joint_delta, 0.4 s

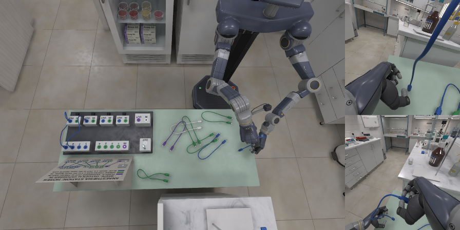R joints 11 79 -15 56 43 -88 25, 689 -110 1101, -1 56 -83, 100 2 0, 2, tips 18 34 106, 18 57 108, 7 45 63, -10 43 56, -22 42 51. L joints 21 68 -102 62 22 -16 125, 678 -19 804, 22 -76 -62, -96 -27 0, 17, tips 17 -25 107, 17 -69 108, 6 -44 74, -10 -40 66, -22 -39 59. Torso joints 509. Base. Camera 897 -564 1963, -36 4 -93, 1 100 4

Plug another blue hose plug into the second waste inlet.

R500500500499500500500498t501507496i502492496m500500500r500499500l500500500 L495490495462501572487499t500500500i500500500m500500500r500500499l500500500 B500500500
